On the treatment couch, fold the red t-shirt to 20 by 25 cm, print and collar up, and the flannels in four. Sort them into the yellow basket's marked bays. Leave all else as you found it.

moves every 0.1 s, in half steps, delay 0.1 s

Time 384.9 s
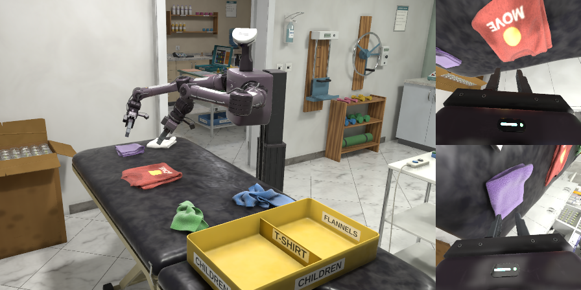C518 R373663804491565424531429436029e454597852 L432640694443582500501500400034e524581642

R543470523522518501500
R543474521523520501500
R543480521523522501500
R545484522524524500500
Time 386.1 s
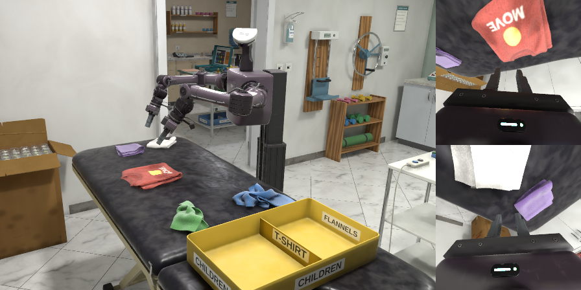C518 R400656821464590476490471405029e481593885 L432640694443582500501500400034e524581642

R543510523520518500500
R543512523518518499500e499494502
R542514524518518499500
R542516524519518502500
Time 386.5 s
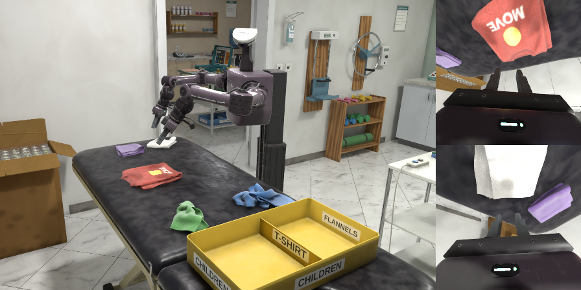C518 R409659826462592495476485404029e482592886 L432640694443582500501500400034e524581642

R541518522519518502500
R535516519515516500500
R529516514513512499500e482496490
R521512511509510499500e485494489
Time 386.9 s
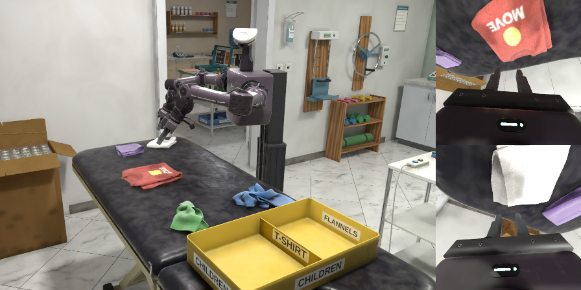C518 R417663831462592512464497407029e481593885 L432640694443582500501500400034e524581642

R511504505504506500500e489494495
hold
hold
R502498501
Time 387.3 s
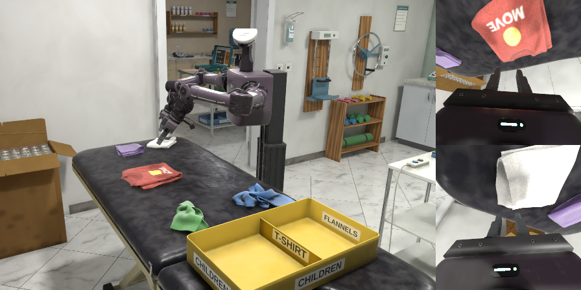C518 R418664832462591516461500408029e479591884 L432640694443582500501500400034e524581642

hold
hold
R502500501
R498500499
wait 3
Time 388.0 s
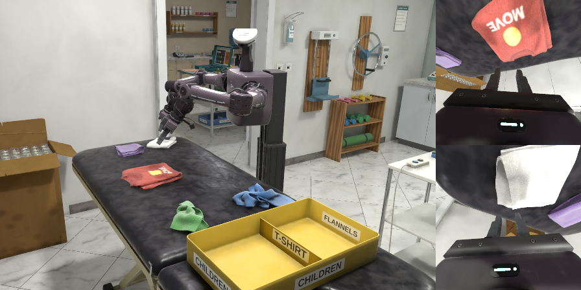C518 R418664832463591516461500408029e479591884 L432640694443582500501500400034e524581642

R491516496
R480532491502502501500
R481540489
R486538492499502502500
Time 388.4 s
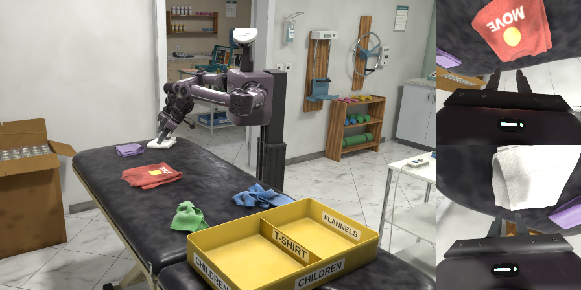C518 R416668831463591517460501408029e477593882 L432640694443582500501500400034e524581642

R497540497
R503538499
R504524500
hold
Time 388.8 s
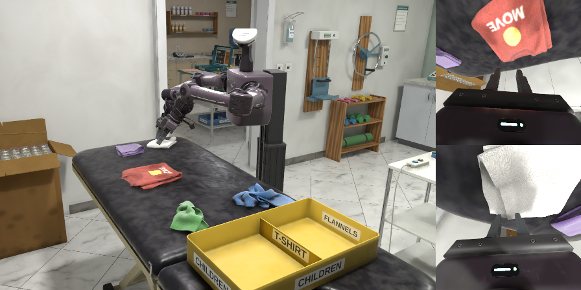C518 R414677830462591517460500409029e475596881 L432640694443582500501500400034e524581642

R502500501500500500497
hold
hold
R502498501500500500509
hold
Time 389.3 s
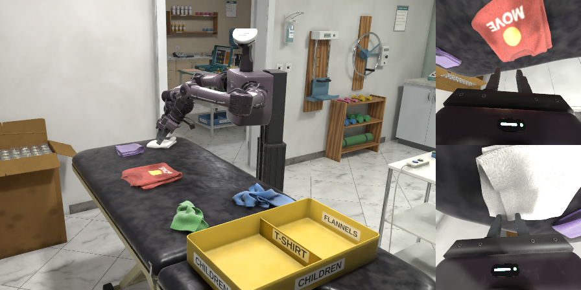C518 R414678830462591517459500409029e475596881 L432640694443582500501500400034e524581642

hold
hold
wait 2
R501500498
R501502498
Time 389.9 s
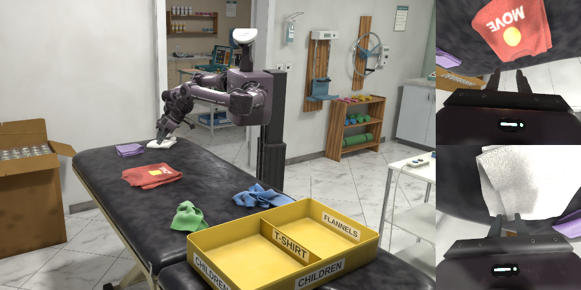C518 R414678830462591517459500409028e475596881 L432640694443582500501500400034e524581642

R502502501
hold
R502502501
hold
hold
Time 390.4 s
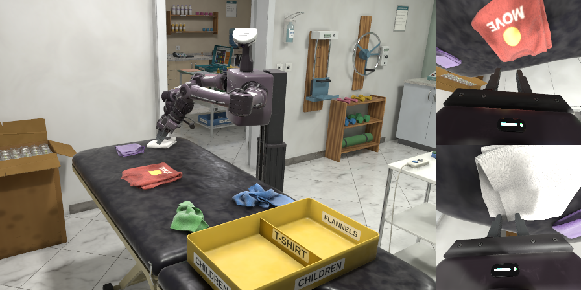C518 R414679830462591517460500409028e475596880 L432640694443582500501500400034e524581642

R502502501
hold
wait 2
R502502501497500501500
R502502501492500503500
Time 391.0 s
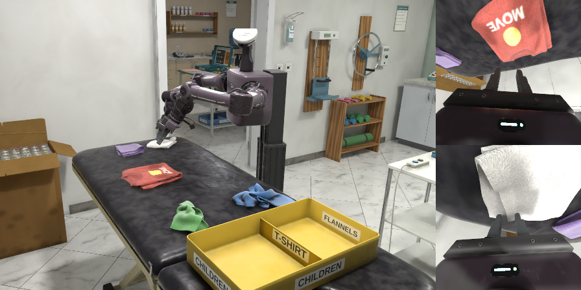C518 R414679830462591516460500409028e475596881 L432640694443582500501500400034e524581642

R502502501489500504495
hold
hold
hold
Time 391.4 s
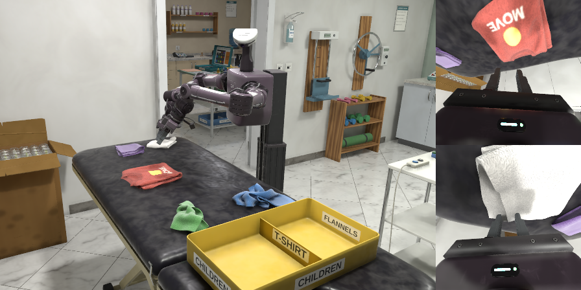C518 R414679830460591512460494409028e479596883 L432640694443582500501500400034e524581642

hold
hold
R503502499500500500495
R502502496
